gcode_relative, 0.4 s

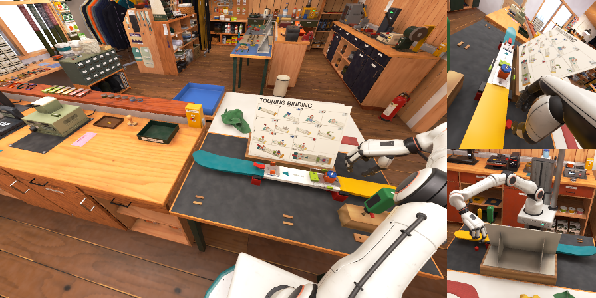R 681 -238 95, 0 1 -100, 23 97 1, 36, tips 22 38 176, 34 95 178, 9 95 178, -15 57 94, -30 55 85. Base. Camera 19 184 700, 66 25 -70, 36 -93 0

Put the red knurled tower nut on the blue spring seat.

G91 G1 X5.9 Y-7.0 Z-38.2 A-0.1 B-0.3 C11.4 S36.2
